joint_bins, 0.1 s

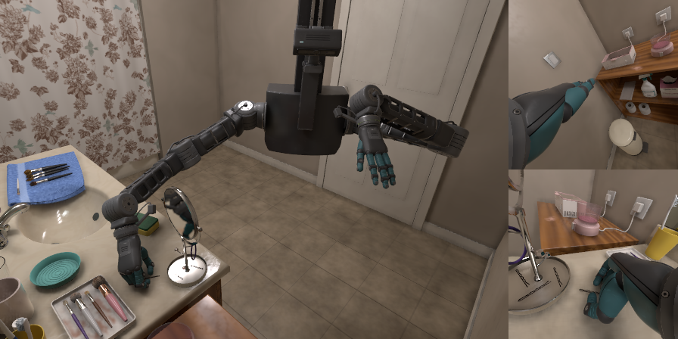R joints 65 43 -48 41 91 -62 -19, 711 -437 -4, -5 34 -94, 99 17 1, 8, tips 18 31 106, 18 64 108, 6 44 74, -10 40 66. L joints 95 45 -65 121 63 -106 73, 496 151 260, 11 2 -99, -98 -15 -11, 30, tips 56 -104 75, 27 -144 97, 4 -153 102, -17 -145 97. Torso joints 301. Base. Camera 1278 -96 690, -87 -8 -48, -10 99 2

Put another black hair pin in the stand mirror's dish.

128 129 128 130 128 127 129 21 128 128 128 128 128 128 128 128 128 128 128 128 128 128 128 128 128 128 128 79 128 128 128 128 128 128 128 128 128 128 128 128 128 128 128 128
